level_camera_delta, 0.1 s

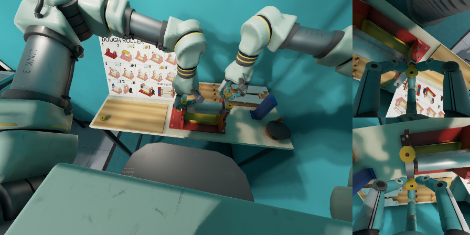R 222 364 367, 0 100 0, -73 0 68, 20, tips 0 -18 146, 16 9 147, -15 9 146. L 32 377 327, 0 100 0, -56 0 -83, 20, tips 0 19 132, 15 -9 132, -16 -8 132. Base. Camera 515, 0 83 56, 100 0 0

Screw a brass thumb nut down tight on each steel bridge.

R499500499500498500503t500497500i502501500m498500500 L500500499500498500503t500502500i501499500m498498500 B500500500
